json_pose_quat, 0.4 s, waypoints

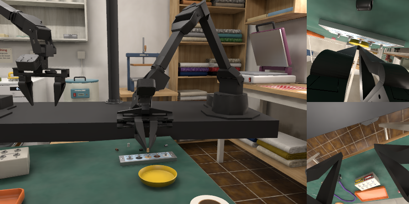R 226 -170 113, 0 -3 -100, 1 100 -3, 66. L 408 136 37, 89 4 -45, -5 100 -2, 5. Camera 975 112 240, -98 7 -17, 7 100 0
{"right": {"position": [0.226, -0.170, 0.113], "rotation": [0.002, -0.003, -1.000, 0.014], "gripper": 0.066}, "left": {"position": [0.408, 0.136, 0.037], "rotation": [0.526, -0.027, 0.850, 0.007], "gripper": 0.005}}

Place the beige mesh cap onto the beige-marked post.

{"right": {"rotation": [0.002, -0.003, -1.000, 0.015]}, "left": {"position": [0.409, 0.137, 0.033], "rotation": [0.527, -0.025, 0.850, 0.009], "gripper": 0.000}}
